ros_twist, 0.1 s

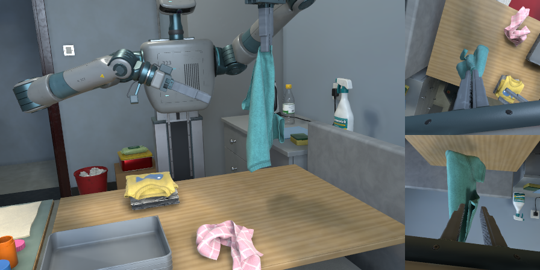R 578 -4 330, 9 90 -44, -99 10 0, 34. L 648 166 467, -1 0 -100, 55 -84 0, 3. Base. Camera 1679 -246 478, -95 20 -23, 21 98 -5

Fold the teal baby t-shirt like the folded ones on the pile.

right_twist: {linear: {x: -0.013, y: 0.015, z: 0.003}, angular: {x: 0.00, y: 0.00, z: 0.00}}
right_gripper: {position: 0.034}
left_twist: {linear: {x: 0.002, y: -0.010, z: 0.007}, angular: {x: 0.01, y: -0.08, z: -0.51}}
left_gripper: {position: 0.002}
cmd_vel: {linear: {x: 0.000, y: 0.000}, angular: {z: 0.00}}
